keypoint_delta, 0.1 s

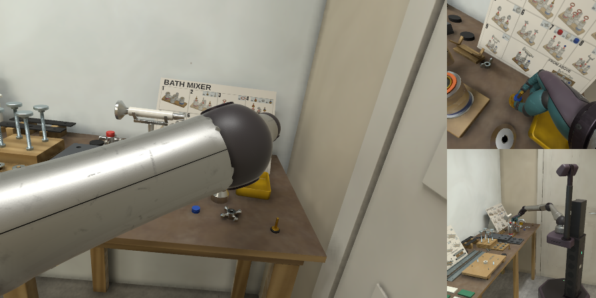R 29 368 736, -31 95 -1, -13 -3 99, 7, tips 15 30 124, 16 60 126, 7 45 63, -10 43 56, -22 42 51. Base. Camera 407, 4 36 93, 99 -12 0

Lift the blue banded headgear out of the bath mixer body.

R500500500501500495499499504t500497500i500503500m500500501r500500500l500500500
